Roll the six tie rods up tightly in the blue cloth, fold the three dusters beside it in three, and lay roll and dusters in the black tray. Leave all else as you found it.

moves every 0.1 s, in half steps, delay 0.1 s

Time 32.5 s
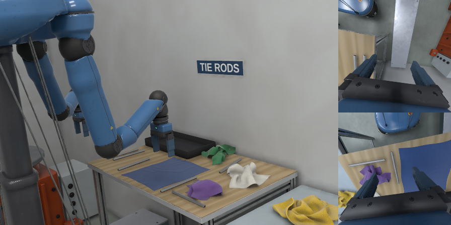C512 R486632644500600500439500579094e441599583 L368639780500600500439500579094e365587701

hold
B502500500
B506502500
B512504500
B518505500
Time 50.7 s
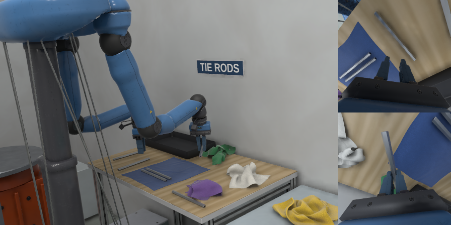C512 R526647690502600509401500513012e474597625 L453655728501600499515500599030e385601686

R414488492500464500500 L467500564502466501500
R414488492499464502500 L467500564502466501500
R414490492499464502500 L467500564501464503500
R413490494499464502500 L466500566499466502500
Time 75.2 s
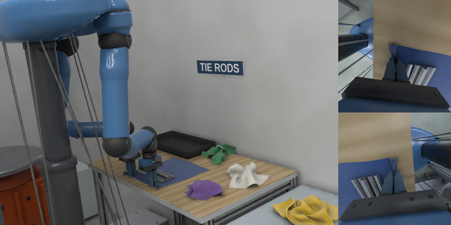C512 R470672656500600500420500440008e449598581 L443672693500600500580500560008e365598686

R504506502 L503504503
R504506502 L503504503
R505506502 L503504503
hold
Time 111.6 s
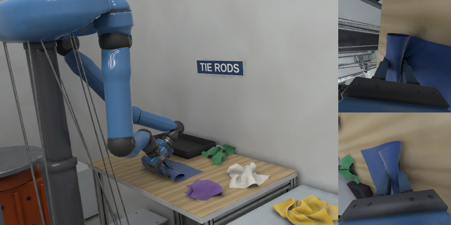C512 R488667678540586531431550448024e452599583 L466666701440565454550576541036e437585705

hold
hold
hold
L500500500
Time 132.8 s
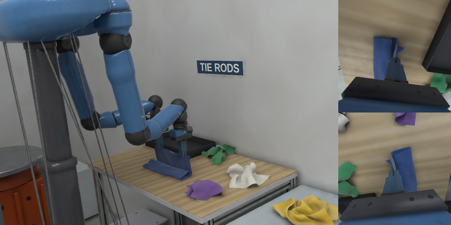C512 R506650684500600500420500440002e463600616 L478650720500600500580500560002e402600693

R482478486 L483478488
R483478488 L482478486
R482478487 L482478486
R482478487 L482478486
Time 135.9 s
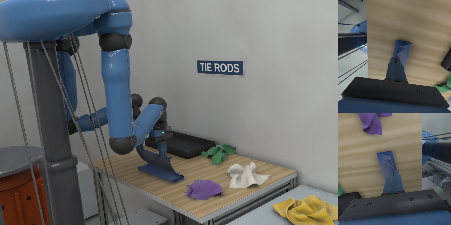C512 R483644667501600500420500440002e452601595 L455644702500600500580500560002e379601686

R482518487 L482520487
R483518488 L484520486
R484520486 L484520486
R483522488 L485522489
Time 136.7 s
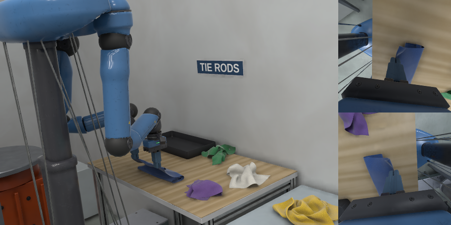C512 R476654662500600500420500440002e449599587 L448654697500600500580500560002e370599685

R492526494 L492526494
R494528495 L494526495
R495528496 L495528496
R497528497 L496528498
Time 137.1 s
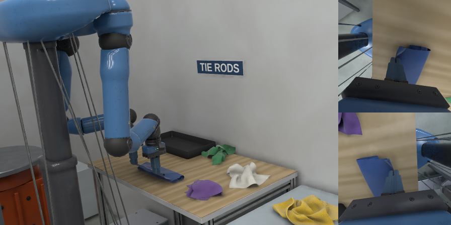C512 R475660660500600500420500440002e449599585 L447660696500600500580500560002e368599685

R498528499 L498528499
R502528501 L500528500
R504528502 L502528501
R504526502 L503528503
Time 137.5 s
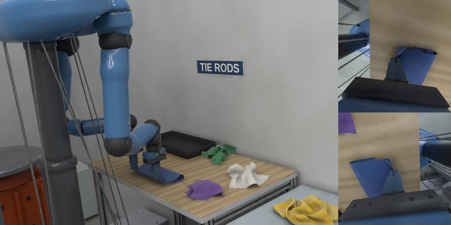C512 R475667660500600500420500440002e449599585 L446666696500600500580500560002e368599685

R503524503500500500506 L505524504500500500507
R501514503 L502514501
R500504500500500500512 L500504500500500500512
R497500497 L496500498
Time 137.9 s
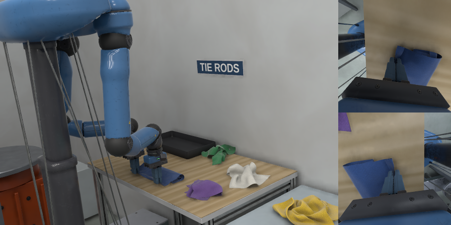C512 R475671661500600500420500440013e449599586 L447671696500600500580500560013e369599685

R494498495500500500506 L494498495500500500506
R492498494 L492498492
R492500494 L492500494
R490500493 L490500493
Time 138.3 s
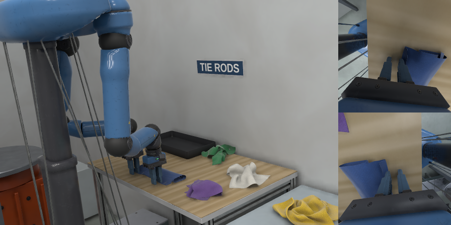C512 R474671660500600500420500440020e449599585 L446670695500600500580500560020e368599685

R489500491 L489500491
R487500490 L487500490
R485500489502500501503 L485498489500500500503
R483498488 L483498488
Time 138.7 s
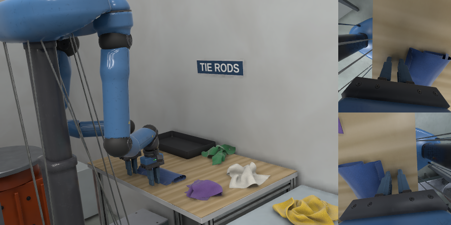C512 R471671658500600500420500440020e449599583 L443670693500600500580500560020e365598686

R485494489500500500510 L485496489500500500510
R491482491 L491482491
R495468496500500500520 L495468496500500500520
R499462502 L501462498
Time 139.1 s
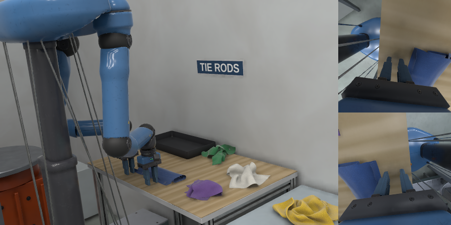C512 R469668656500600500420500440037e449598579 L440668691500600501580500560020e362597687

R503462508500500500512 L508462501500500500532
R513470519 L525470509
R526482531500500500511 L539482515500500500513
R532492536 L547490518
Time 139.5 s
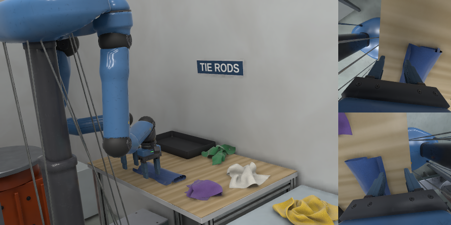C512 R470661658500600500420501440059e449598580 L444660692500600501580500561060e363597686

R533496539500502500511 L548496519499500502511
R533496539 L548498519
R531496538498500499510 L549498517500500500511
R529496537 L547496517
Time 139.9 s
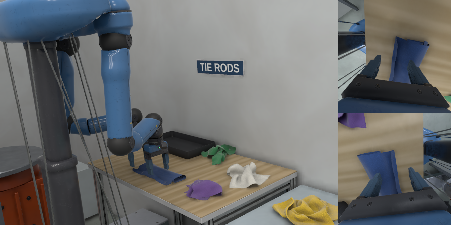C512 R478660667500600500420500440081e451600590 L455659697499600500580501561081e374600686

R529498537500500500507 L545496518501500498507
R527504534 L539504515
R521510527 L532512512
R511518514 L519518506
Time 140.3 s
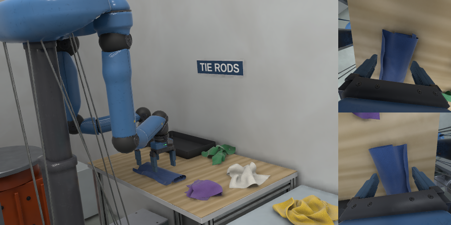C512 R484660675500600500420500440092e454601600 L464660700500600500580500561092e384601687

R505520504 L507520503
R500512500 L500512500
hold
hold
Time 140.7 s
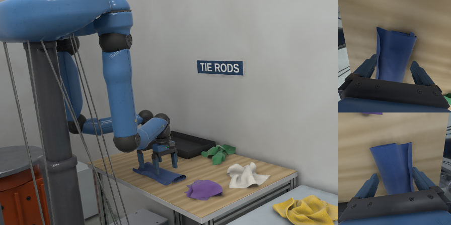C512 R485663676500600500420500440092e455601602 L466663701500600500580500561092e387601688

L500500500
R500500500500500500486 L500500500500500500485
R494498495 L492498494
R485496489500500500471 L483496488500500500471
R481496485 L481496485
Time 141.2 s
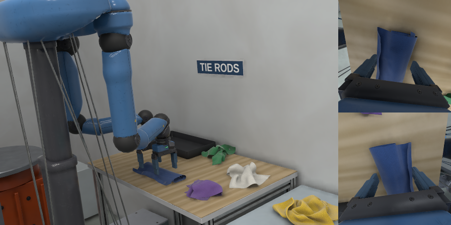C512 R484663676500600500420500440092e455601601 L465663700500600500580500561092e386601688

R479496484500500500465 L481496485500500500460
R481496485 L481496485499502502470
R482498486500500500479 L482496486499500502470
R483500488 L484498486500500500500
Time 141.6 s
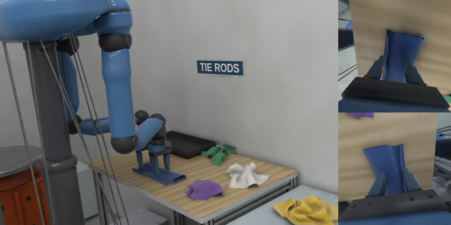C512 R480662672500600500420500440048e453601597 L461662697500600500580500560049e382601687

R483502488500500500492 L483502488500500500491
R485508489 L485510489
R487514490500500500496 L487516490500500500496
R490520493 L490518493
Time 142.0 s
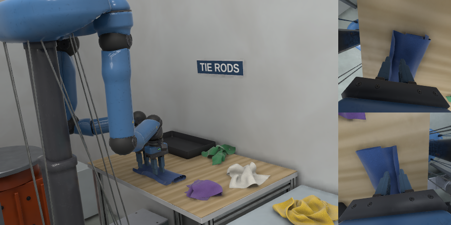C512 R476663670501600500420500440026e452601593 L457663694499600500580500560026e378600687

R494522495 L495520496
R499520497 L499522497
R500520500 L500520500
R500520500 L500518500
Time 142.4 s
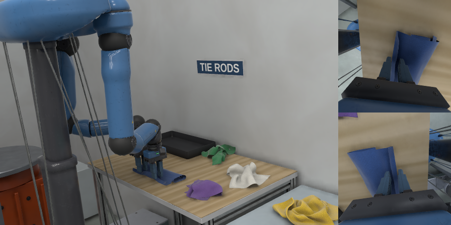C512 R475668668501600500420500440022e452600592 L456668693499600500580500560022e377600687

R500516500 L500518500
R500510500
L500502500
hold
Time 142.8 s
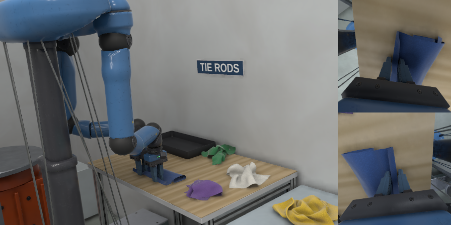C512 R475671669500600500420500440022e452600593 L456671693499600500580500560022e377600687

R500500500500500500490 L500500500500500500490
hold
hold
hold
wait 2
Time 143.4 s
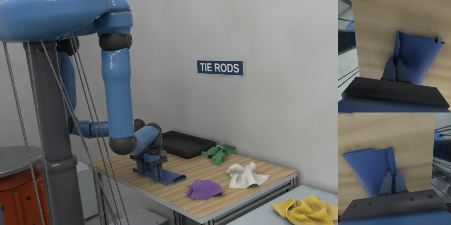C512 R475672669501600500420500440012e452600593 L456671693499600500580500560012e377600687

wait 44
R500498500500500500494 L500500500500500500494
R498498499500500500494 L500500500500500500494
R498500499500500500494 L500498500500500500494
R500500500
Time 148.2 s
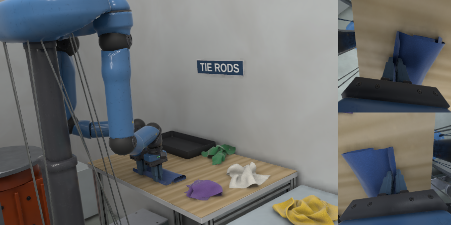C512 R475671668500600500420500440012e452600593 L456671693499600500580500560012e377600687

L500500500
R500500500500500500495
hold
hold
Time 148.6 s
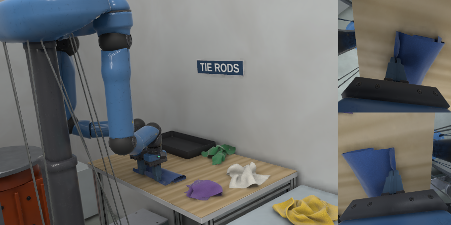C512 R475671669501600500420500440002e452600593 L456671693499600500580500560003e377600687

hold
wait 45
R497498497 L497496497
R494494495 L492492494
R490494493 L490494493500500500495
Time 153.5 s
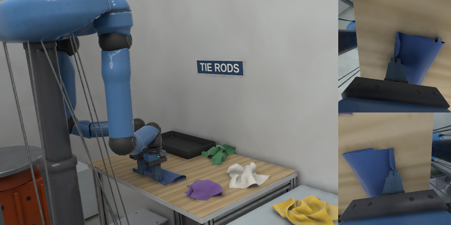C512 R474671668500600500420500440002e452600592 L455670693499600500580500560002e377600687

R489496491 L489496491
R489498491 L487498490
R489498491 L487500490
R487500490 L489500491
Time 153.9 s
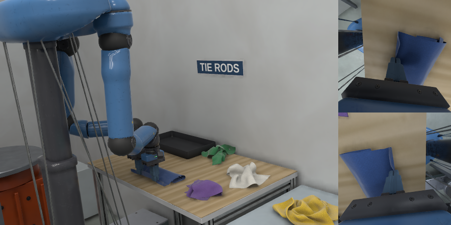C512 R472670666501600500420500440002e452600590 L453670691499600501580500560002e374600687

R487500490 L488500492
R488500492 L488500492
R488500492 L487500490
R487500490 L487500490
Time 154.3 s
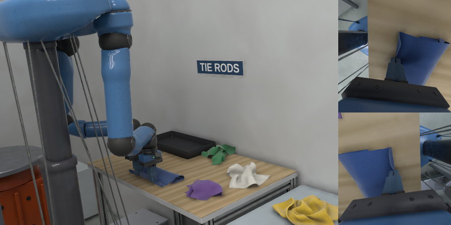C512 R469670664501600500420500440002e452600587 L450670689499600500580500560002e372600688

R489500491 L489500491
R494500495
hold
hold
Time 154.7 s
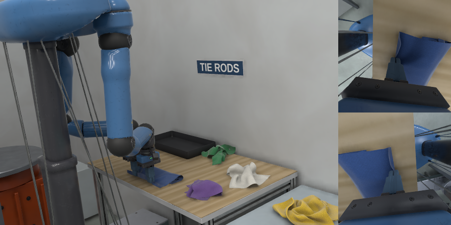C512 R467670663501600500420500440002e452599585 L448670687499600501580500560002e370599688

hold
L498498499500500500510
L496498498500500500514
L495500496
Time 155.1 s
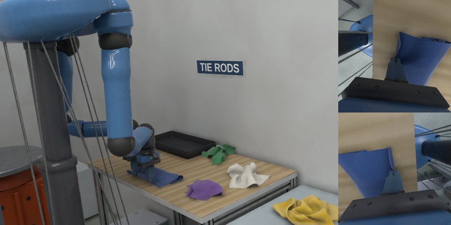C512 R467670663500600500420500440002e452599585 L448670687499600500580500560002e370599688

L495500496500500500518
L497498497
L497494497500500500507
L496482498
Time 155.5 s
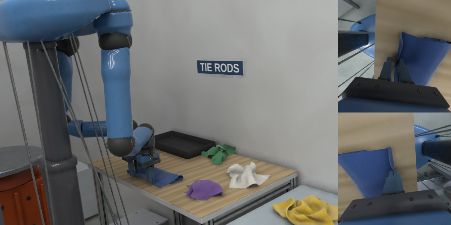C512 R467670663501600500420500440002e452599585 L447669686499600500580500560026e369599689

L498470499500500500510
L504464502
L510466507500500500514
L522474514
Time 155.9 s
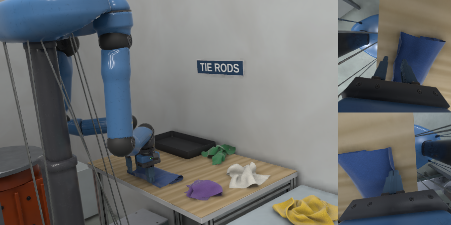C512 R467670663501600500420500440002e452599585 L447664686499600500580500560036e368599689

L535486520500500500512
L540494524
L541498525500500500513
L541498525
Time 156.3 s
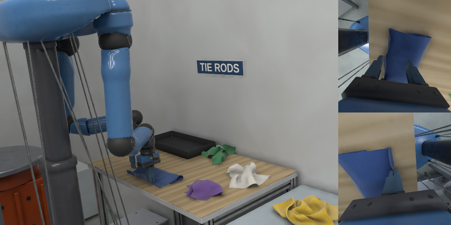C512 R467670663501600500420500440002e452599585 L454660691500600500580500560062e374600688

L541498525500500500513
L540500524
L536504523
L526512516
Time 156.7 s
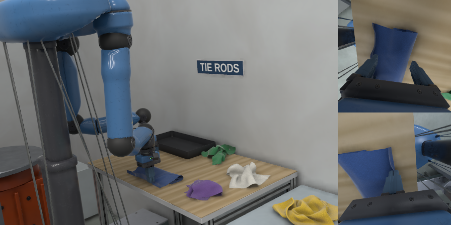C512 R467670663501600500420500440002e452599585 L464660697499600500580501560089e384601688

L516518509
L505522504
L502522501
L498524499
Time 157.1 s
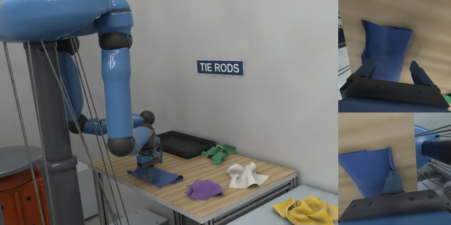C512 R468670663500600500420500440002e452599585 L467665699499600500580501560089e388601688

L500524500
L500524500
L500520500
L500512500
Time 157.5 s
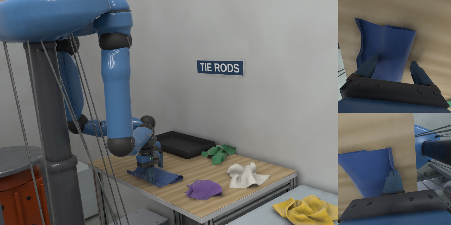C512 R467670663501600500420500440002e452599585 L467670699499600500580500560089e389601688

hold
hold
L498500499500500500493
hold
L500500500
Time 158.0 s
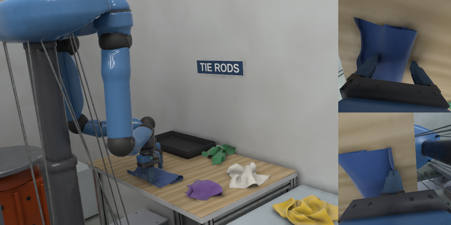C512 R467670663501600500420500440002e452599585 L467671699499600500580500560089e389601688

hold
L500500500500500500492
hold
L500500500500500500493
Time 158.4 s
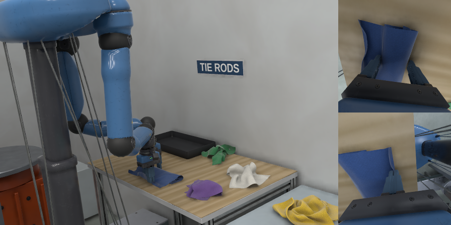C512 R467670663501600500420500440002e452599585 L467671699499600500580500560074e389601688

hold
L499498497500500500494
L495498496
L494500495500500500494
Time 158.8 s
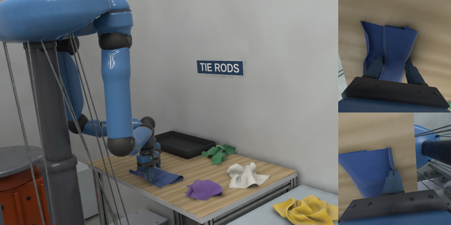C512 R467670663501600500420500440002e452599585 L467671699499600500580500560061e389601688

L494500495
L494500495500500500495
L495500498
L495500498500500500492
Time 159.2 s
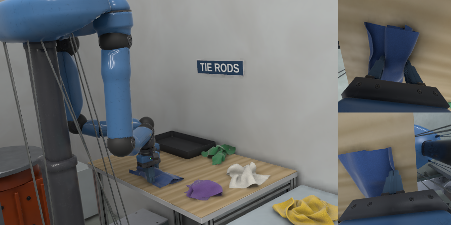C512 R467670663500600500420500440002e452599585 L466671697500600500580500560051e387601688

L495500496
L495502496500500500492
L496504498
L496504498501500498490
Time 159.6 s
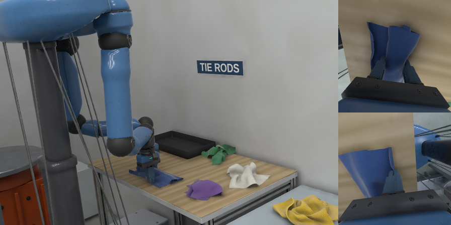C512 R467670663501600500420500440002e452599585 L465670697499600500580501560048e386601688

L496502498
L499502497500500500490
L499504497499500502490
L500502500499500502490
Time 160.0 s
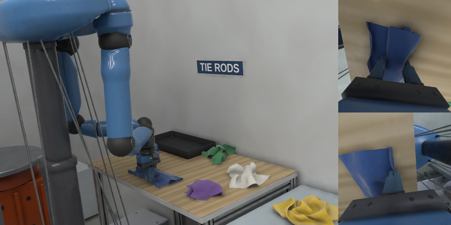C512 R467670663501600500420500440002e452599585 L464671696500600500580500561048e385601688

hold
hold
hold
hold
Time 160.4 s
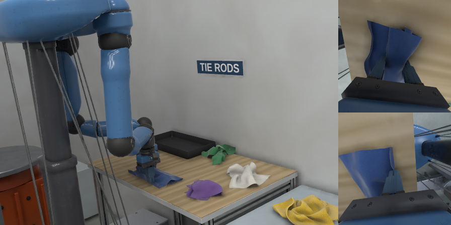C512 R467670663501600500420500440002e452599585 L463671696499600500579500561048e385601688

L502502501498502504500
hold
L505500502500500500490
L502502501500500500490
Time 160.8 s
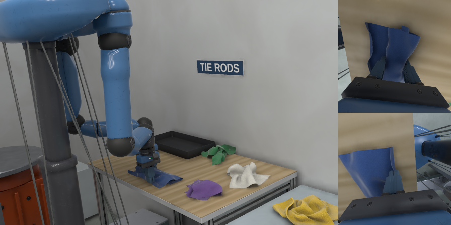C512 R467670663501600500420500440002e452599585 L463671696499600500580500560048e385601688

L507502503501500498490
hold
hold
hold
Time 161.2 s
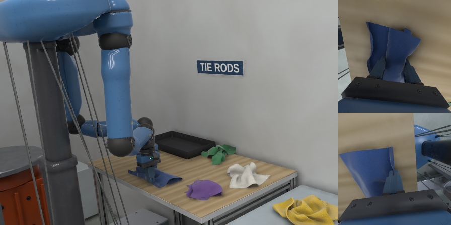C512 R467670663501600500420500440002e452599585 L463671696498600499580502560048e385601688

hold
L497504501
hold
hold
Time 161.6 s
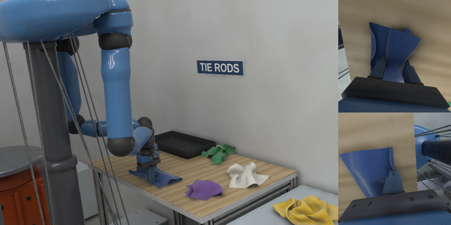C512 R467670663501600500420500440002e452599585 L464670696500600500580500560047e385601688

hold
hold
hold
hold
